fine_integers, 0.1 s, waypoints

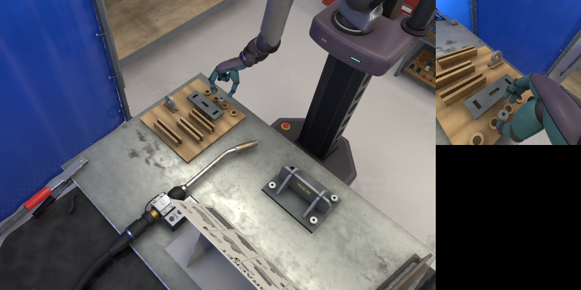R 419 -216 88, 35 16 -92, 42 -91 0, 39, tips 14 20 124, 24 74 126, 7 73 125, -10 40 66, -21 39 60. Base. Camera 1092 375 1072, -42 -37 -83, -70 71 3
41878,-21558,8792,-29292,-6380,-5847,3875,1438,1989,12382,2415,7408,12551,652,7320,12490,-972,4028,6571,-2142,3875,5960,0,0,0

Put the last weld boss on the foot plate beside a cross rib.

41771,-21902,8181,-29336,-6176,-5850,3830,1456,1924,12381,2412,7367,12480,655,7326,12486,-983,4012,6536,-2121,3877,5973,0,0,0
